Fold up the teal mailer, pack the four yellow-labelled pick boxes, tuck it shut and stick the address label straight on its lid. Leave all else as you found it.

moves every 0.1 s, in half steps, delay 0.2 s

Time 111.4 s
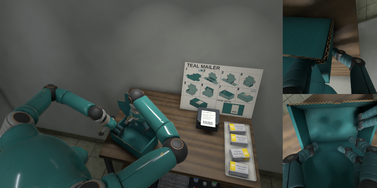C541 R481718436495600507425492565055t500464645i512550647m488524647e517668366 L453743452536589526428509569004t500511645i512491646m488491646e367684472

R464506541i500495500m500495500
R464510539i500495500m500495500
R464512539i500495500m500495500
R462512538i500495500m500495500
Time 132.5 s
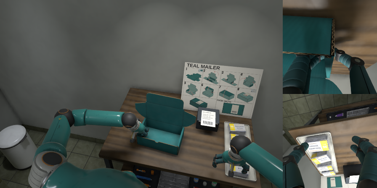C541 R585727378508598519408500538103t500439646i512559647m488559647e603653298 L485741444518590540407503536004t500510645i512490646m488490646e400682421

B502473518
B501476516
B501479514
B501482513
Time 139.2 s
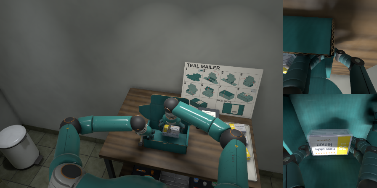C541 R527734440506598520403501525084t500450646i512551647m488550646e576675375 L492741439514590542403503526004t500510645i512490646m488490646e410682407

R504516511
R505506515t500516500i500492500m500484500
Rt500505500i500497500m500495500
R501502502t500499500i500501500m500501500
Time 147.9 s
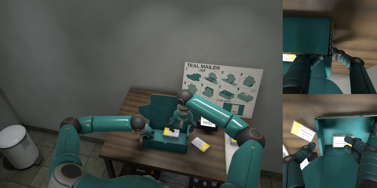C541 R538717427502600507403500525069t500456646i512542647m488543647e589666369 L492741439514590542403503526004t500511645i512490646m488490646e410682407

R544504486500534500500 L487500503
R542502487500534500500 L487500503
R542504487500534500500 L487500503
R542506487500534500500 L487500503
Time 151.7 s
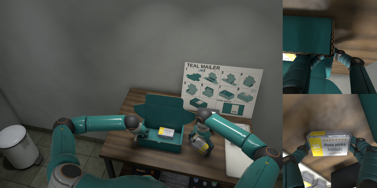C541 R563742420505600505433500574085t500448646i512550647m488550647e602678356 L485741441514590542403503526004t500510645i512490646m488490646e403680405

hold
Rm500479498
R500502500
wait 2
R500476500
R498448500
R494426501502492500500
R488422499500482500500
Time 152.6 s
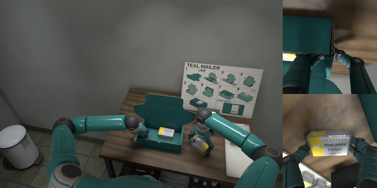C541 R563741420505600504433501574083t500449646i512549647m488549647e602677356 L485741441514590542403503526004t500510645i512490646m488490646e403680405

R473424502500474500500 L502500499
R456434504500468500500 L507500497
R430458508500466500500 L513500497
R409482514498466500500 L517500496
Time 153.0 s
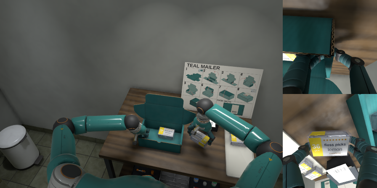C541 R560725420505600506425500566083t500449646i512549647m488549647e602670358 L485741441514590542403503526004t500510645i512490646m488490646e404680405

R400494516498468500500e439494550 L520500494
R400494516500468500500 L520500494
R400494516500468500500 L520500494
R406494515500470500500 L520500494
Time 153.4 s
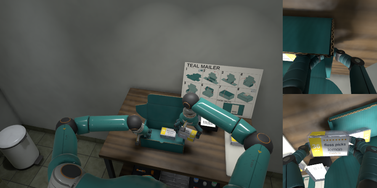C541 R542719423503600506411500545083t500449646i512549647m488549647e592667367 L488741440514590542403503526004t500510645i512490646m488490646e407681406

R442496509502480500500 L511500498
L504500499
hold
hold
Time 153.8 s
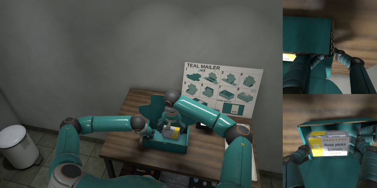C541 R523718426502600507403501525083t500449646i512549647m488549647e579667374 L492741439514590542403503526004t500510645i512490646m488490646e410682407

R500524500
R500548500
R500562498 L500500500
R500564500
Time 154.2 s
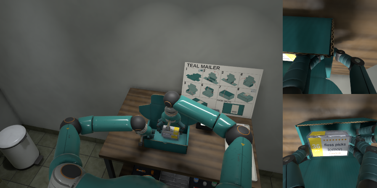C541 R523719426502600507403500525083t500449646i512549647m488549647e579668374 L492741439514590542403503526004t500510645i512490646m488490646e410682407

R500568500
R500566500
R500550500
R500534500e498510500
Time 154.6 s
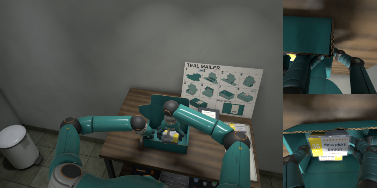C541 R523733426502600507403500525083t500449646i512549647m488549647e579676373 L492741439514590542403503526004t500510645i512490646m488490646e410682407

R502516509
R505506513t500520499i500484500m500485500
R502502509t500507500i500495500m500495500
Rt500499500i500501500m500501500
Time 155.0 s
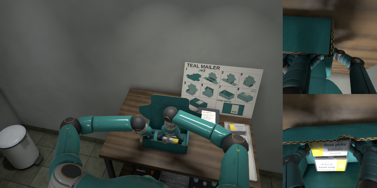C541 R523742426502600507403500525083t500449646i512549647m488549647e578679373 L492741439514590542403503526004t500510645i512490646m488490646e410682407

R500502498t500498500i500502500m500502500
Rt500497500i500503500m500503500
R500502498t500496500i500504500m500504500
Rt500492500i500508500m500508500
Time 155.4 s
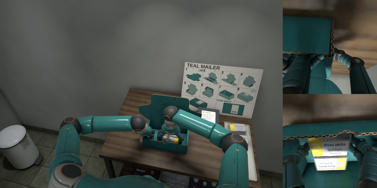C541 R524742427502600507403500525087t500446646i512551647m488551647e578679373 L492741439514590542403503526004t500510645i512490646m488490646e410682407

Rt500494500
hold
hold
R499472496
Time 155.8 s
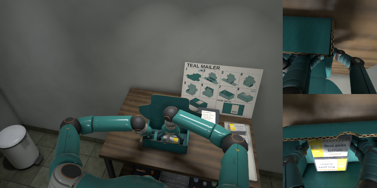C541 R524742427502600507403500525101t500440646i512558647m488558647e578679373 L492741439514590542403503526004t500510645i512490646m488490646e410682407

R497440493
R497416493
R501410494 L500500500
R520422494502500499500
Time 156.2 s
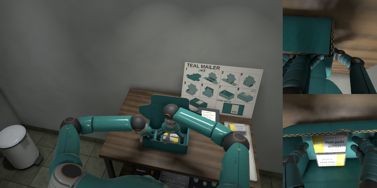C541 R523733426502600507403500525103t500439646i512559647m488559647e579674373 L492741439514590542403503526004t500510645i512490646m488490646e410682407

R543442493507500497500
R571468494511500496500
R592486495515500495500
R600496494517500496500e576490446
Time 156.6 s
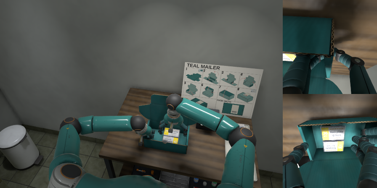C541 R530718425503599511403500525103t500439646i512559647m488559647e588667370 L492741439514590542403503526004t500510645i512490646m488490646e410682407

R601496497515500495500e573488441
R599496498513500497500e563490443
R598500502509500498500
R601502509507500497500
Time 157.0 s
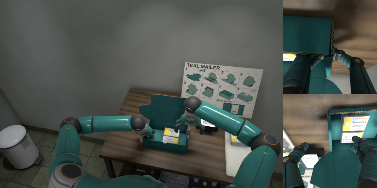C541 R552717425506597523403500525103t500439646i512560647m488559647e603665357 L492741439514590542403503526004t500510645i512490646m488490646e410682407

R600508513502500499500
R599508515
R599506515
R601508507
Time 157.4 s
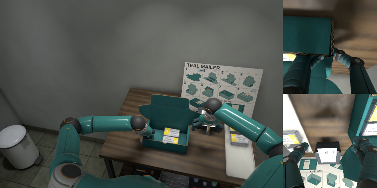C541 R571718426507596527403500525103t500439646i512560647m488559647e610665350 L492741439514590542403503526004t500510645i512490646m488490646e410682407

R599512498
R598514494
R597516490
R586532475500498500500e522498460
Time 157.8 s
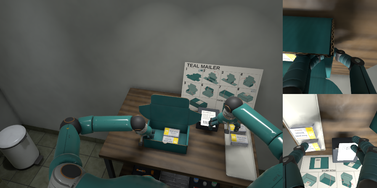C541 R592720428507596527403500525103t500439646i512560647m488559647e615665342 L492741439514590542403503526004t500510645i512490646m488490646e410682407

R570546465500496500500
R541532475500496498500
R512510491
hold
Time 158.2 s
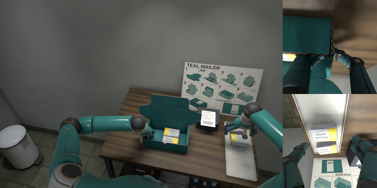C541 R611726423506596527403499524103t500439646i512560647m488559647e619665334 L492741439514590542403503526004t500510645i512490646m488490646e410682407

hold
R503522507
R507542516
R507550516
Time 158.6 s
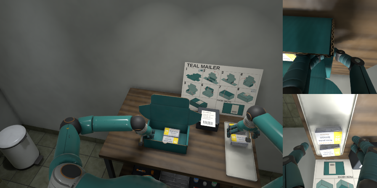C541 R613728422507596527403500523103t500439646i512560647m488559647e620666333 L492741439514590542403503526004t500510645i512490646m488490646e410682407

R507544516
R506540512
R502534509
R501520506
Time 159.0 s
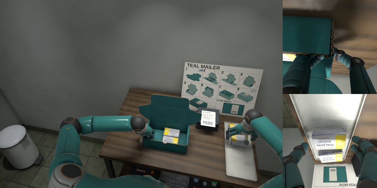C541 R614737425506596527403500523103t500439646i512560647m488559647e618671336 L492741439514590542403503526004t500510645i512490646m488490646e410682407

hold
hold
Rt500505500i500497500m500497500
R500502500t500513500i500489500m500489500
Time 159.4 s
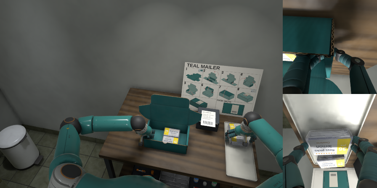C541 R614742427506596527403500523103t500439646i512558647m488559647e617673337 L492741439514590542403503526004t500510645i512490646m488490646e410682407

Ri500489500m500489500
Rt500509500i500489500m500489500
Rt500497500i500499500m500499500
Rt500505501i500493500m500494500
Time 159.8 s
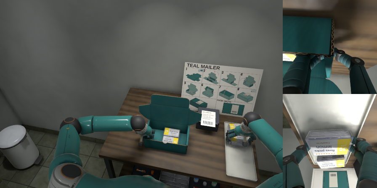C541 R614742427506596527403500523086t500448646i512551647m488551647e617673337 L492741439514590542403503526004t500510645i512490646m488490646e410682407

Rt500515500i500487500m500488500
Rt500519500i500486500m500487500
Rt500520499i500482499m500483499
Rt500522498
Ri500482499m500483499
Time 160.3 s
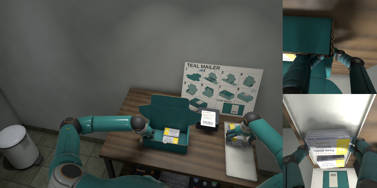C541 R614742427507596527403500523084t500448646i512549647m488549647e617673337 L492741439514590542403503526004t500510645i512490646m488490646e410682407

R500502500
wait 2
R500474500
R496446501
R479426503
R458424503500502502500
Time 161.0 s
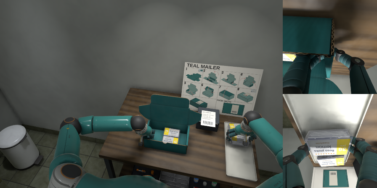C541 R614738427507596527403500523084t500448646i512549647m488549647e617673337 L492741439514590542403503526004t500510645i512490646m488490646e410682407

R441428505500504502500
R429444506e491472521
R412466506
R403480504
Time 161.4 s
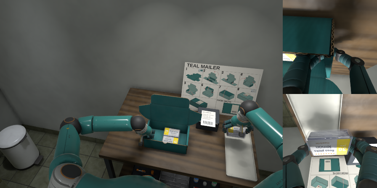C541 R602722428506596527403500524083t500448646i512549647m488549647e617665339 L492741439514590542403503526004t500510645i512490646m488490646e410682407

R399488501
R400490495
R400494489
R398494487
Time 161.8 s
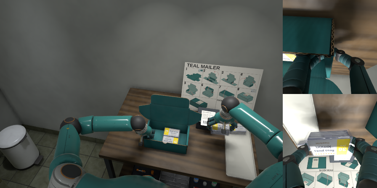C541 R584718428507596527403500524083t500448646i512549647m488549647e614664345 L492741439514590542403503526004t500510645i512490646m488490646e410682407

R398492487
R400494489e463498543
R405496511
R408500534
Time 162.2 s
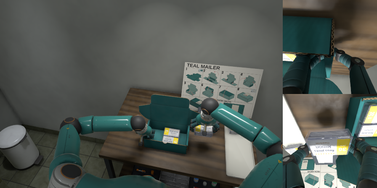C541 R561717425507596527403500524083t500448646i512549647m488549647e608666352 L492741439514590542403503526004t500510645i512490646m488490646e410682407

R408504544
R409502547
R410502545
R417502540
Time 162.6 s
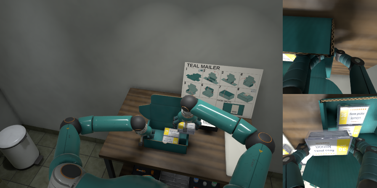C541 R541717432507596526403500524083t500448646i512549647m488549647e595666365 L492741439514590542403503526004t500510645i512490646m488490646e410682407

R447502527
hold
hold
hold
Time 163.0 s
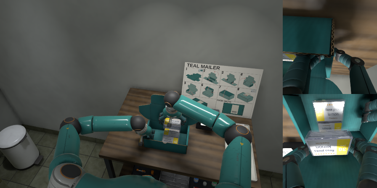C541 R527718439507596526403500525083t500448646i512549647m488549647e579667374 L492741439514590542403503526004t500510645i512490646m488490646e410682407

hold
hold
R500522500
R500546498
R500562498
